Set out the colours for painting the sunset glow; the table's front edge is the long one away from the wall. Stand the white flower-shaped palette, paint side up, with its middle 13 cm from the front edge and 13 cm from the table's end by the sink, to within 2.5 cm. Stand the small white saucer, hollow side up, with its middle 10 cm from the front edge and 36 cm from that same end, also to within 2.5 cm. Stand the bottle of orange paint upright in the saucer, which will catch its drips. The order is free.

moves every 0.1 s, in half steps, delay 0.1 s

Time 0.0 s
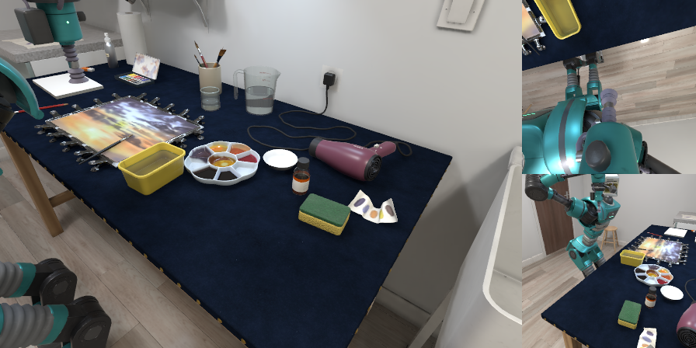C535 R437534356500600500577500437040e436507288

hold
R505504504500504500500
R513510510500510500500
R527520525500514500500
R539530538500516500500
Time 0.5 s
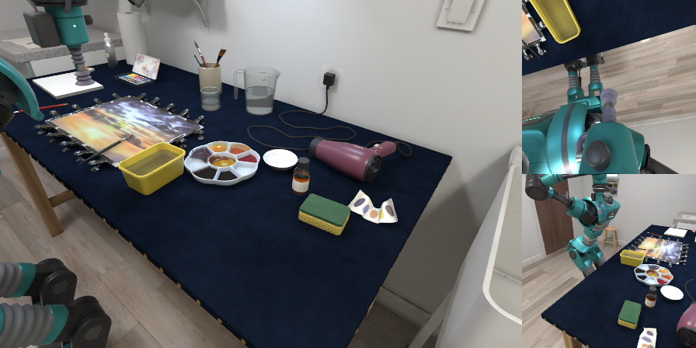C535 R439536358500600500574500433040e437506289

R552540548500518500500e525472539
R560548555502520499500e529470551
R565550558502522499500e535472559
R568550561502524499500e537476565
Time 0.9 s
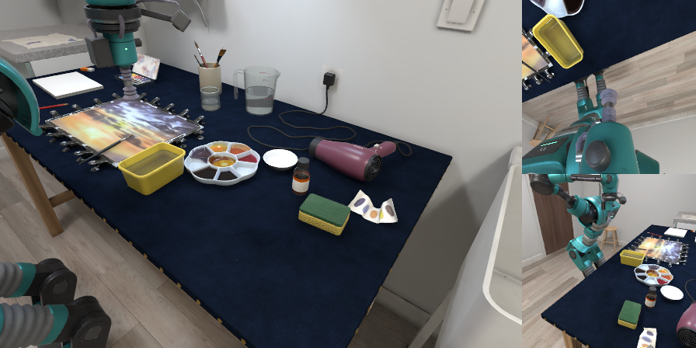C535 R451545369500600500564500423040e442500298

R568552561502524499500e540480571
R567552560502526499500e539484573
R567550560502528499500e536490576
R567550560502528499500e536498579
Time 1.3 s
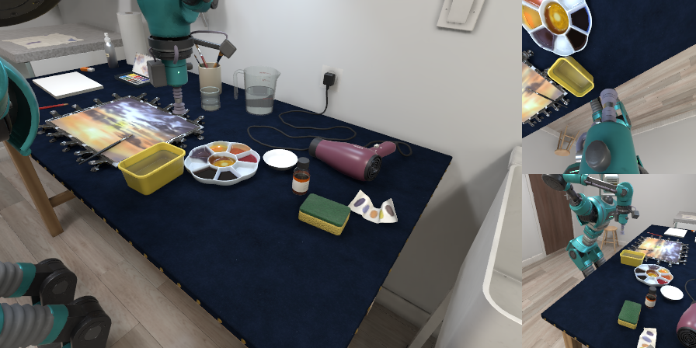C535 R466556382500600500547500412040e451495313

R567550560502526499500e534504580
R567550560502526499500e536514579
R568550561502528499500e542532574
R568550561502528499500e540540571
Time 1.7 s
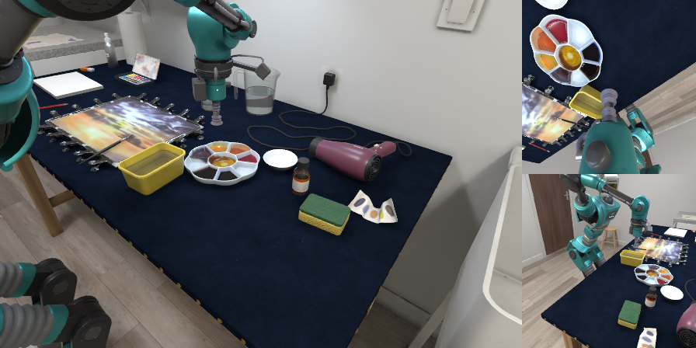C535 R479566394500600499531499405040e459496331

R567552560502526499500e538550569
R565550561502526499500e536560566
R568550561502526499500e530564568
R568550561502524499500e522566571
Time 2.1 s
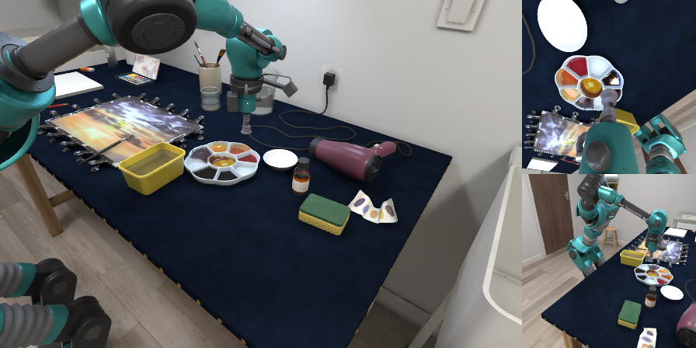C535 R496579409499600499508499400040e468507347

R565550561502522499500e516572573
R565552558502520499500e512586577
R551546546502516499500
R529532528502510499500
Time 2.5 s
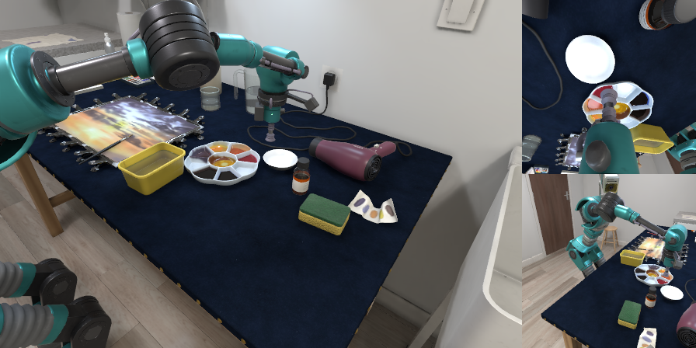C535 R510591421499600499492499400040e472524364

R518518519503506498500
R515518516502504499500
R513518520502502499500e501560517
R513520513502504499500e504574512
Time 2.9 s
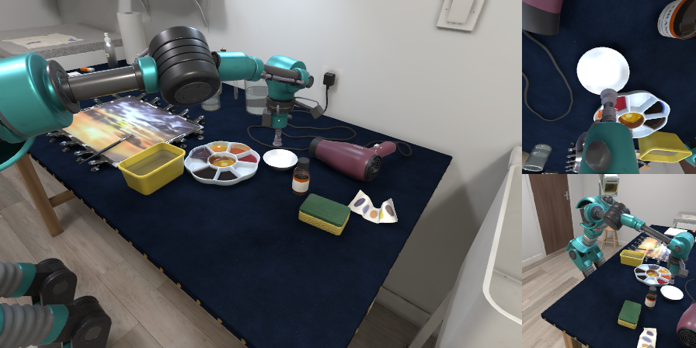C535 R514595425500600500488500401040e471533372

R514522499499508498500e498560507
R506520501e495544504
R500516503500504500500e497532502
Re498518501
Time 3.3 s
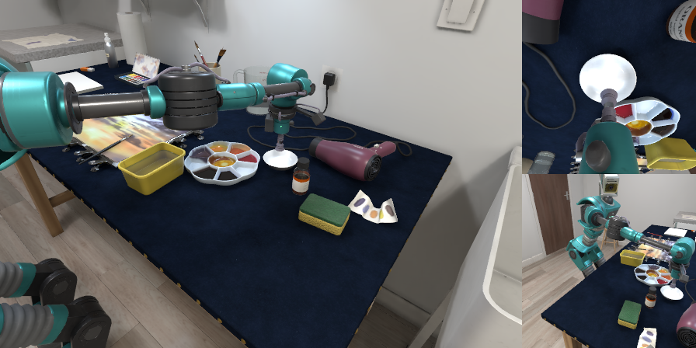C535 R515600427500600500484500401040e471547373

R501500502
hold
hold
hold
R500512500500500500460
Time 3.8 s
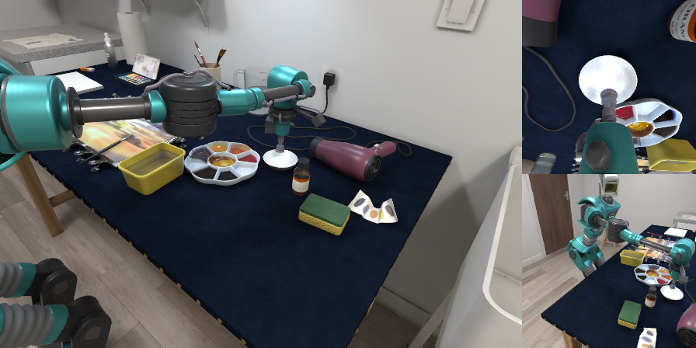C535 R516601427500600500483500401040e470549374

R500528497
R499536496
R498526497
R499508498502500499500
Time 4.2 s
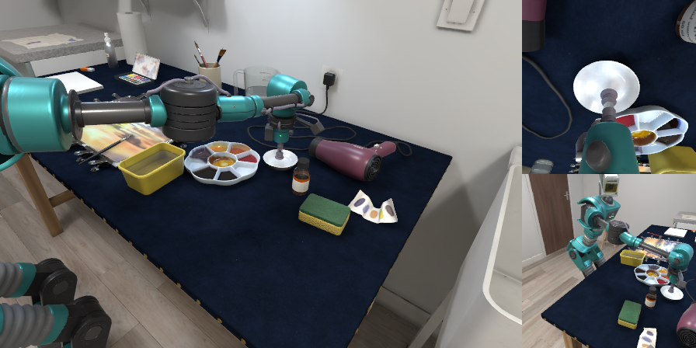C535 R516607426500600500483500401000e470551374

hold
hold
hold
R501512502505500494500
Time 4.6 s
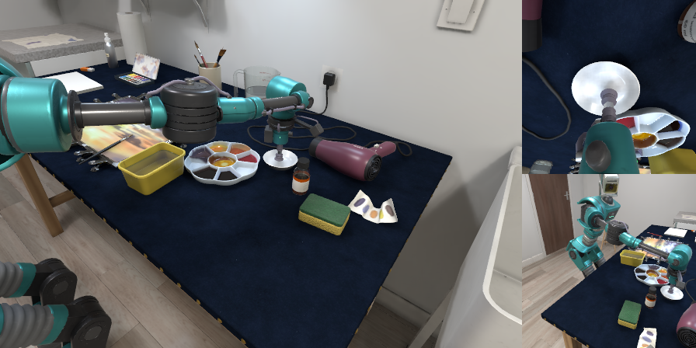C535 R515607426500600500483501401000e471552373

R503522500509500488500
R502522499505500491500
R500518500
R498510501502500499500
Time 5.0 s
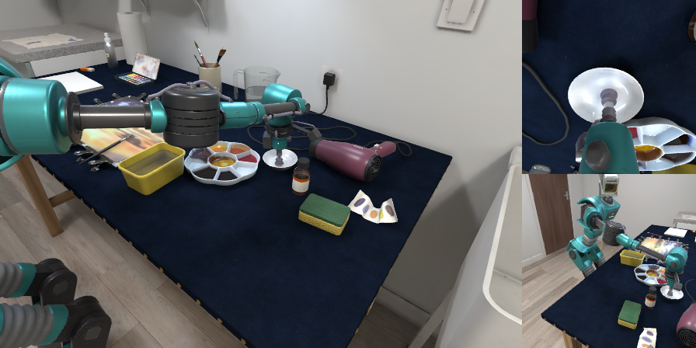C535 R516611426507600504484506402000e472552369

hold
hold
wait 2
R500498500e501490502
R504486499e501482502
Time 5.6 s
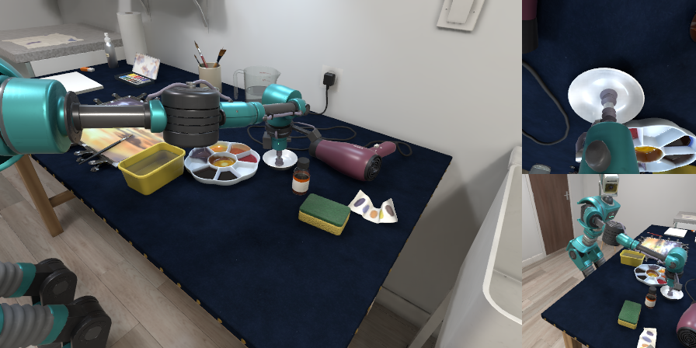C535 R516611426507600505484506402000e472552369

R509466498e503474500
R509452498
R507458499
R507470499
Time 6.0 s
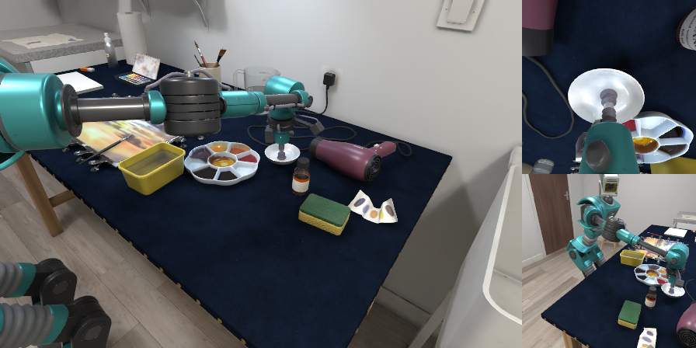C535 R517605426507600505484506402000e473547368

R504484499
hold
hold
hold
R491496492
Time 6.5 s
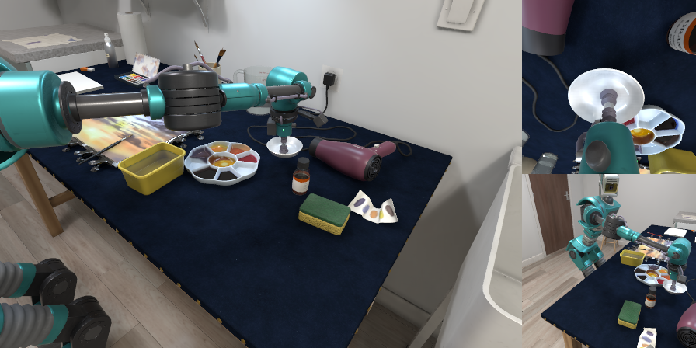C535 R518601426507600505484506402000e473545369

R481492479
R469484461
R455480446
R443476433500498503500
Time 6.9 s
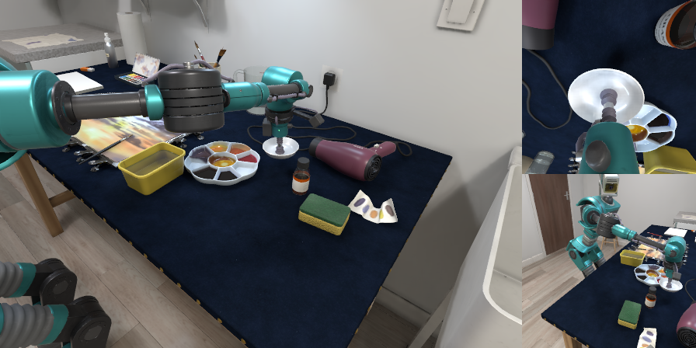C535 R515599422507600505484506402000e475541360

R434476425
R431478422498500504500
R431482422
R433490420498500504500
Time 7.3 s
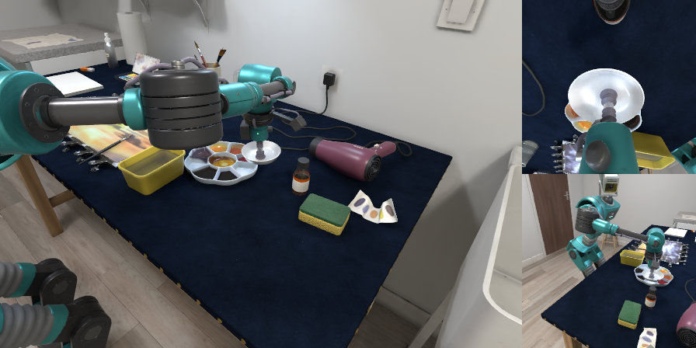C535 R501594405506600505484506401000e476536338

R432498419498500504500
R432506419498500504500
R431514422498500504500
R433522423498500504500
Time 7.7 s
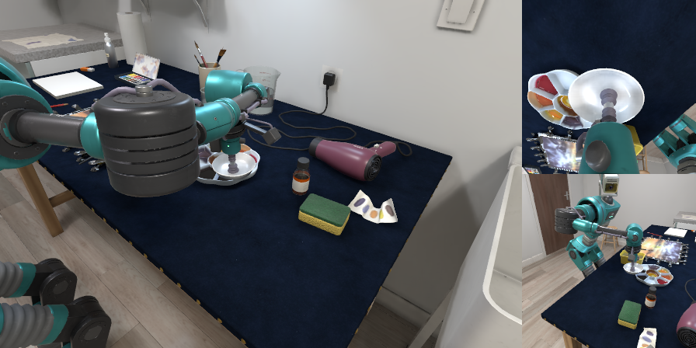C535 R485593388505600504484505401000e471537317

R434530422
R440540430497500502500
R449550441
R468552462
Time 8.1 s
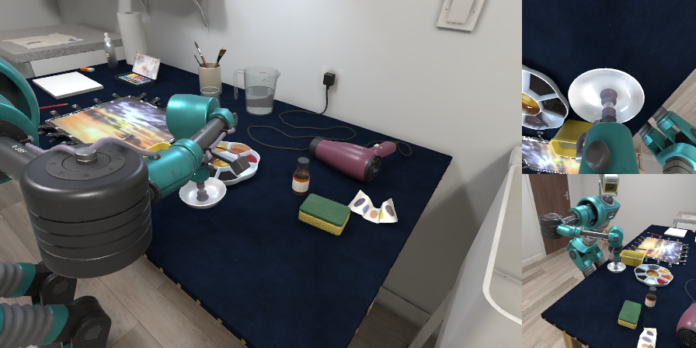C535 R471600371503600503484504401000e463544301

R485546481
R495532494
R499520498
hold
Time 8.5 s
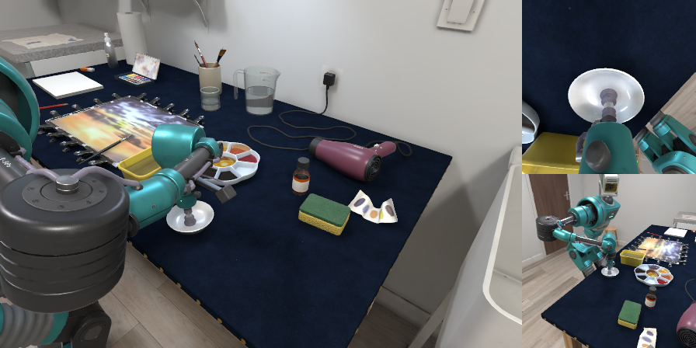C535 R466610366502600503484503401000e459547297

R500502500500500500530
hold
hold
hold
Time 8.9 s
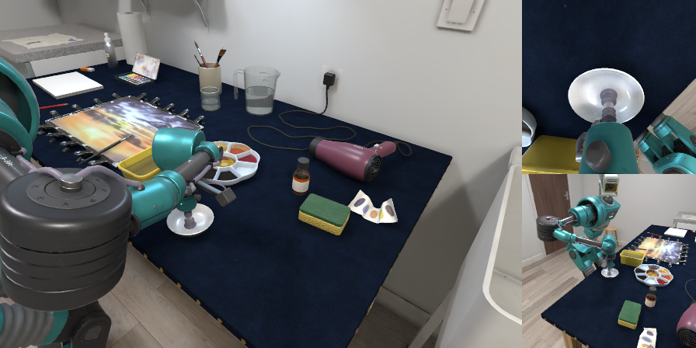C535 R466611366502600503484503401040e460547297

hold
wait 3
R501488502
R504472502
R515452506
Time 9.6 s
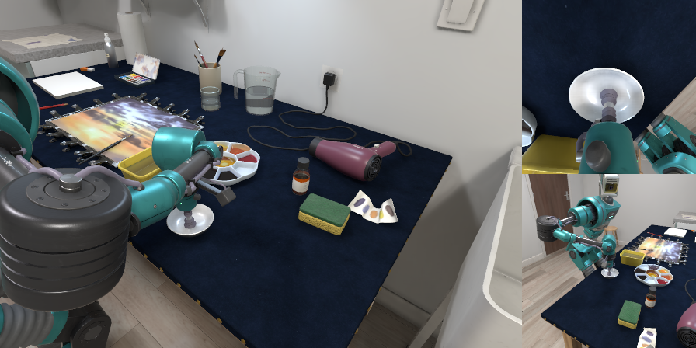C535 R466610366502600503484503401040e460547297

R529438515
R552438528498500501500
R572444538
R584454543498500501500
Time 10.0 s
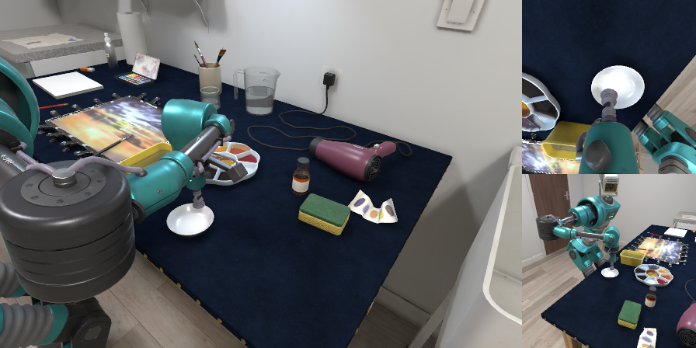C535 R473598369502600502484503401040e462545299

R588462545e538470562
R588468548e535474564
R587468547500500500500e530474568
R590468547498500501500e528476575
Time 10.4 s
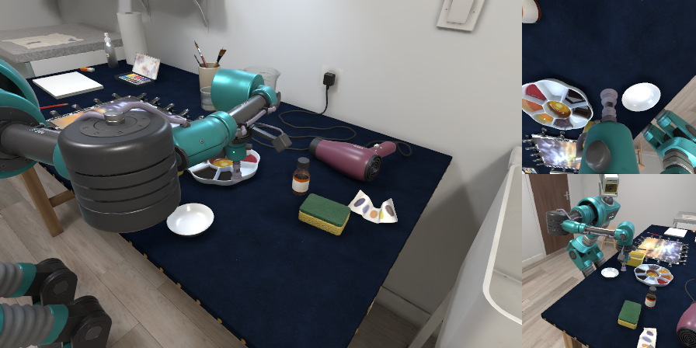C535 R492589379501600501484502401040e469538312

R590468547
R588470545
R587472544499500498500
R579484540
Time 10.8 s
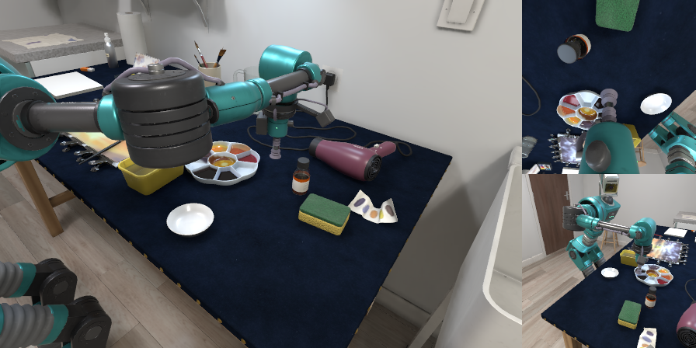C535 R512581390499600501484501401040e475533330

R567498534
R542512521499500498500
R519522508
R507518499
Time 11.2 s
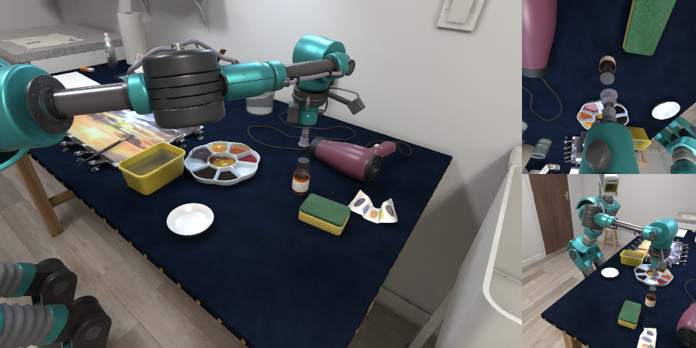C535 R526580397499600500484500401040e476533348

hold
hold
hold
R500510500500500500460
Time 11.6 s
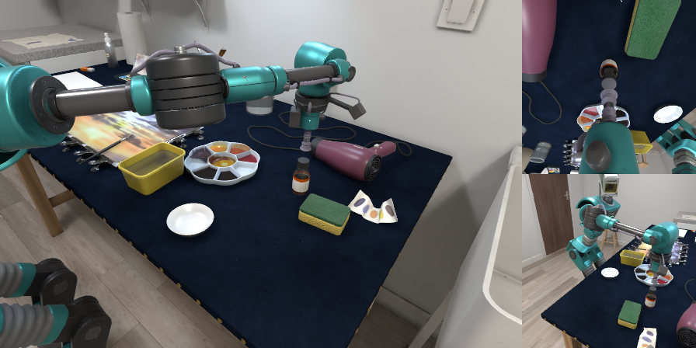C535 R527582397500600500484500401040e476534349

R498522501
R497530500
R499532498
R500526500
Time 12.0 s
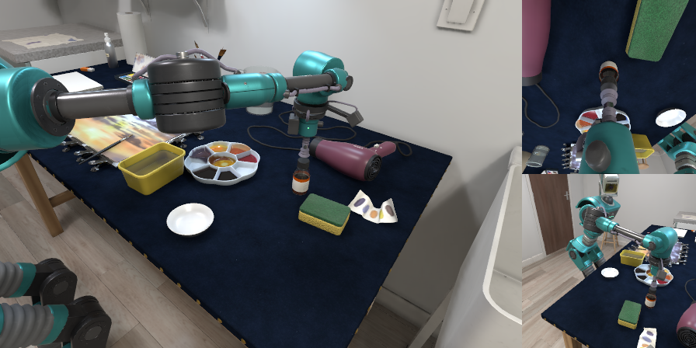C535 R527587397500600500484500401000e476536349

R500518500
hold
hold
hold
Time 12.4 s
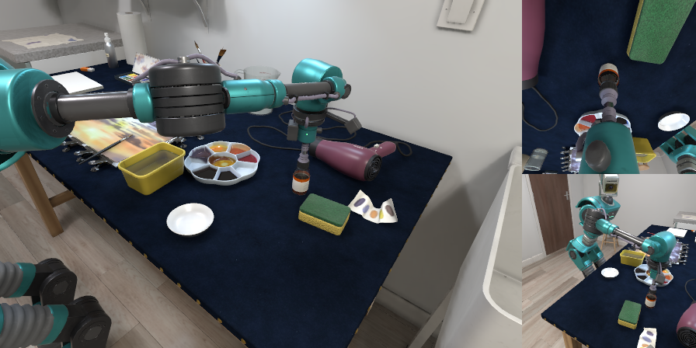C535 R527590397500600500484500401000e476537349

hold
hold
R500496500
R500486500
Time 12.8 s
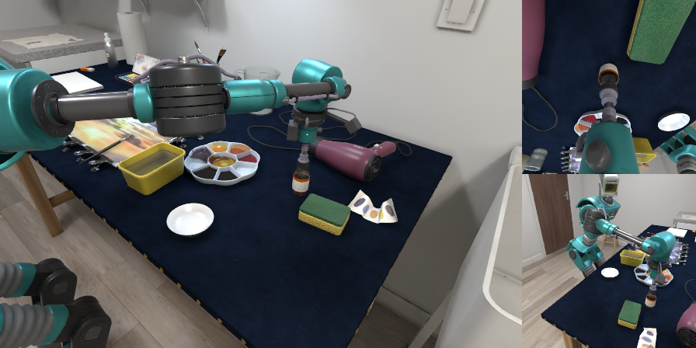C535 R527590397500600500484500401000e476537349

R500468500
R500458500
R500462500
R500472500e500494500
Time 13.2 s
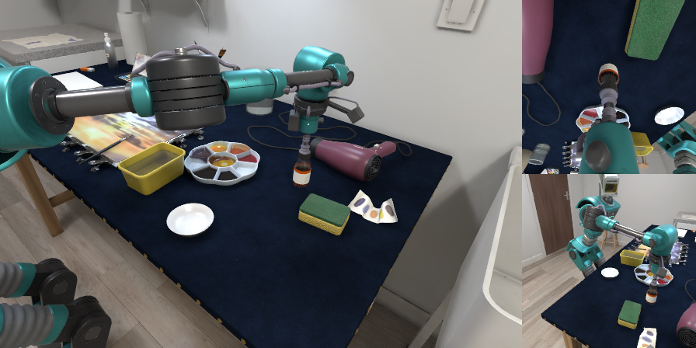C535 R527583397500600500484500401000e476534349

R500486500
hold
R500498500
hold
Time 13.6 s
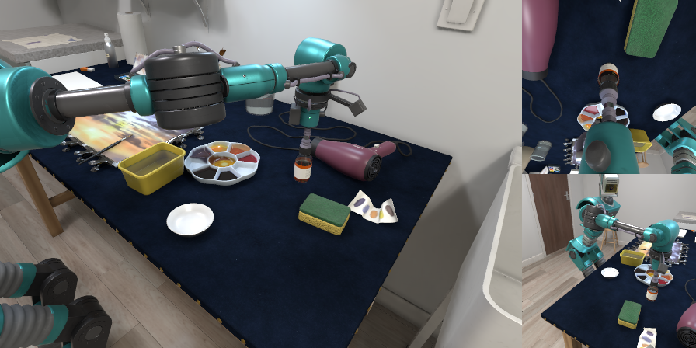C535 R527580397500600500484500401000e476534349

R499500498
R488498494
R475498487
R456498476
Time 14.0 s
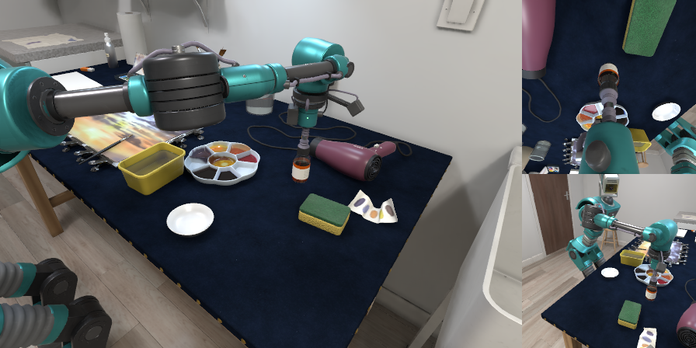C535 R525580396500600500484500401000e476533347

R436496466
R418494457
R409496452
R406496451
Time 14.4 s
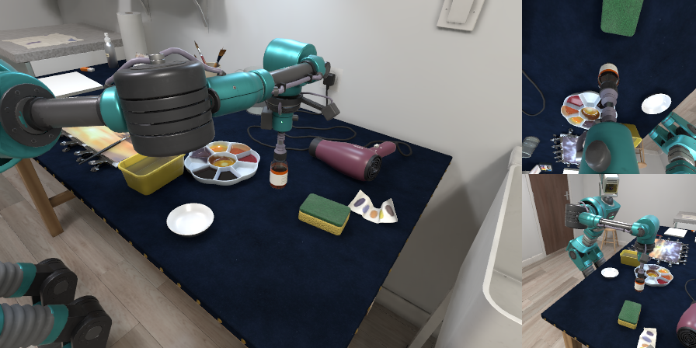C535 R512579389500600500484500401000e474532330

R405494452
R405494452
R406496451
R408496450
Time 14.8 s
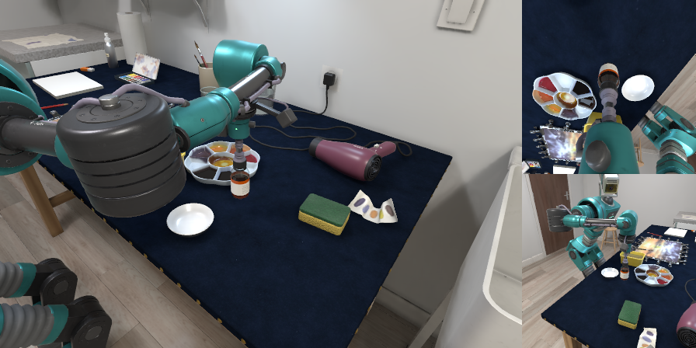C535 R489578377501600500484500401000e469536312

R410498453
R424510460e471530456
R440526468e476522463
R465540481e483516475
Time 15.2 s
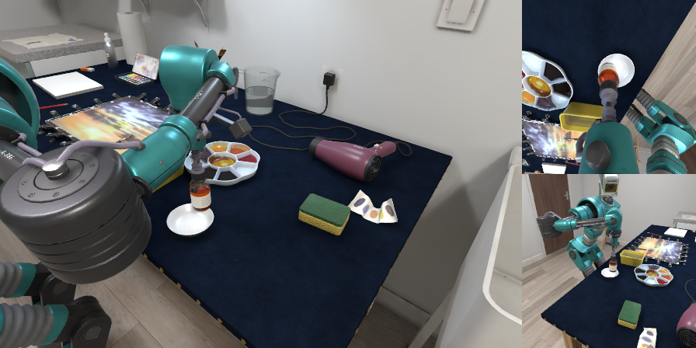C535 R471580368500600500484500401000e462544300

R484544492e493508488
R495532496
R499520498
hold
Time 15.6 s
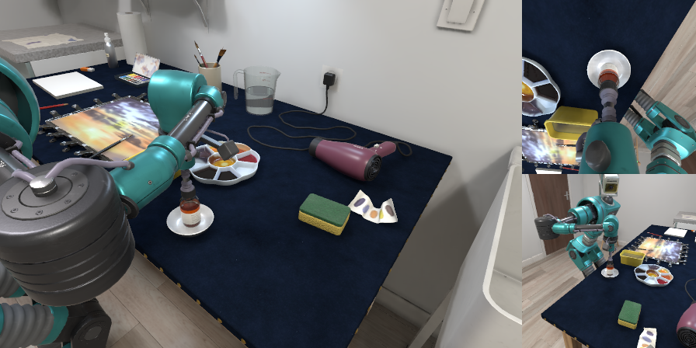C535 R467588366500600500484500401000e460546297

R500502500500500500530
hold
hold
hold
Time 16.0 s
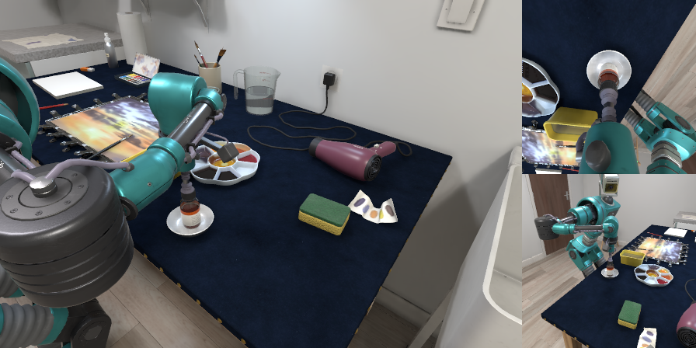C535 R467588366500600500484500401040e460546297

hold
hold
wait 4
R501488502
R502476506
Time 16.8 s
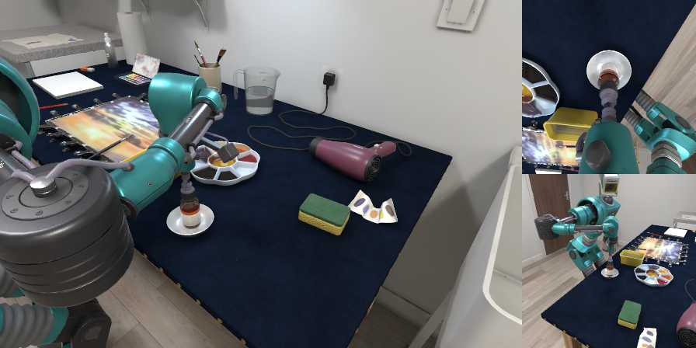C535 R467589366500600500484500401040e460546297

R504474525500502500500
R510476548500506500500
R515492572500508500500
R517508588500508500500
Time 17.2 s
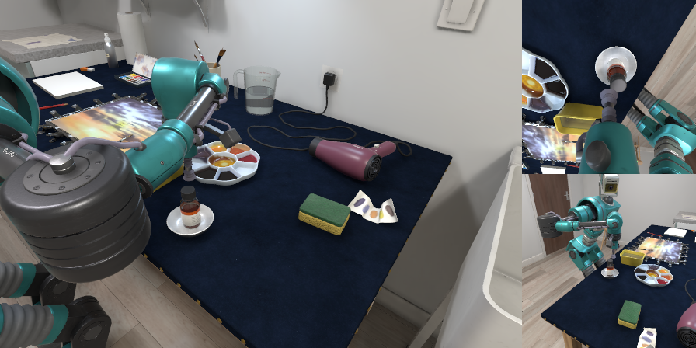C535 R468583372500600500482500402040e464542302

R518518595500508500500
R518522598502508499500
R518526598502508499500e528484598
R519526596502508499500
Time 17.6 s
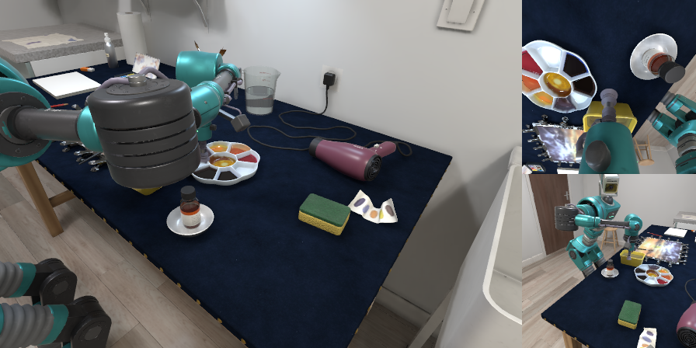C535 R472586392500600499476499403040e473533323

R519528596500508500500
R517530593500508500500
R514536580503508500500
R512538564503506500500
